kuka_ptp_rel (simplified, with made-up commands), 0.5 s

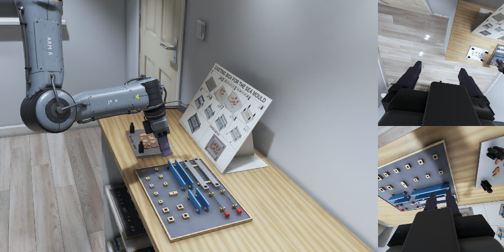R joints -10 27 -18 110 -46 -78 -100, 359 -242 90, 25 -13 -96, 15 98 -10, 26. L joints 153 49 -142 106 -83 35 131, 440 374 555, 0 0 -100, 0 -100 0, 94. Torso joints 726. Base. Camera -6 -1152 665, 39 81 -44, 91 -40 8

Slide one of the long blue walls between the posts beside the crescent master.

R: PTP_REL {A1 -3.17, A2 -17.25, A3 18.24, A4 -3.48, A5 6.56, A6 -5.27, A7 9.21}
L: PTP_REL {A1 -0.06, A2 0.01, A3 0.02, A4 0.03, A5 0.07, A6 -0.04, A7 0.07}
